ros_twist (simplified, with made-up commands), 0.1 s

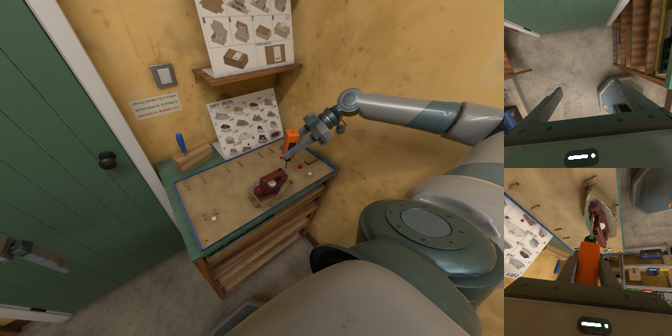R 465 -433 217, 35 62 -70, -87 49 0, 42. L 496 344 143, 0 0 -100, 0 -100 0, 128. Base. Head -34 44. Camera 121 -47 621, 59 -40 -70, -56 -83 0

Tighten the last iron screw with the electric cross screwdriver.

right_twist: {linear: {x: 0.000, y: 0.000, z: 0.000}, angular: {x: 0.00, y: 0.00, z: 0.00}}
right_gripper: {position: 0.032}
left_twist: {linear: {x: 0.000, y: 0.000, z: 0.000}, angular: {x: 0.00, y: 0.00, z: 0.00}}
left_gripper: {position: 0.128}
cmd_vel: {linear: {x: 0.000, y: 0.000}, angular: {z: 0.00}}
head: {pan: 0.00, tilt: 0.00}
